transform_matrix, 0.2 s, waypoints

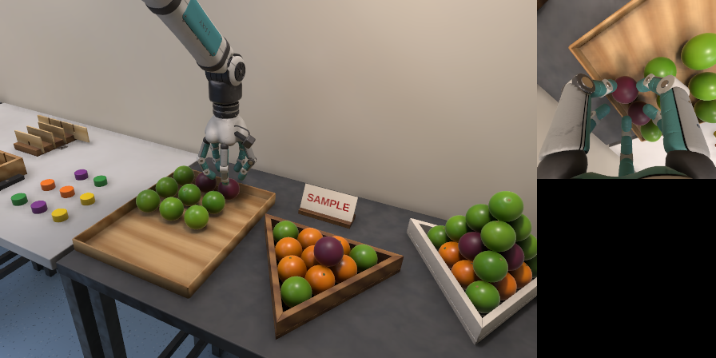R 682 254 931, 0 -1 -100, -52 85 -1, 56, tips 0 -36 147, 35 -11 147, 21 29 147, -21 29 147, -34 -11 147. Base. Camera 194 -467 1404, 57 66 -49, 77 -64 4
matrix: -0.852 -0.524 0.002 0.682 -0.524 0.852 -0.005 0.254 0.001 -0.005 -1.000 0.931; gripper: 0.056; thumb: 0.000 -0.036 0.147; index: 0.035 -0.011 0.147; middle: 0.021 0.029 0.147; ring: -0.021 0.029 0.147; little: -0.034 -0.011 0.147
base: 0.000 0.000 0.000

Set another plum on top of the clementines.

matrix: -0.856 -0.517 0.003 0.682 -0.517 0.856 -0.004 0.254 0.000 -0.005 -1.000 0.906; ring: -0.022 0.029 0.147; little: -0.033 -0.011 0.147
base: 0.001 0.000 0.000
